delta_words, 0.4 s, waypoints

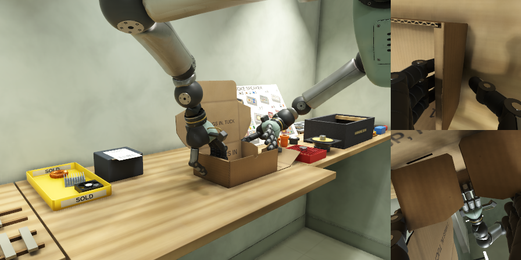R 197 241 1010, -69 29 -66, 60 -26 -75, 126, tips 0 -74 145, 23 74 146, 0 73 146, -23 73 147. L 43 269 840, 26 94 23, -72 35 -60, 36, tips 0 27 145, 23 -27 147, 0 -27 147, -23 -27 147. Base. Camera 321, 0 19 98, 100 0 0

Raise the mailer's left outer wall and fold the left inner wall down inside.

R left 1 away 1 tipaway 0t500500499i500497501m500500500r500499500 L left 1 down 1 away 1 tipaway 0 close 4t500501500i500505499m500505499r500505499 B500500500
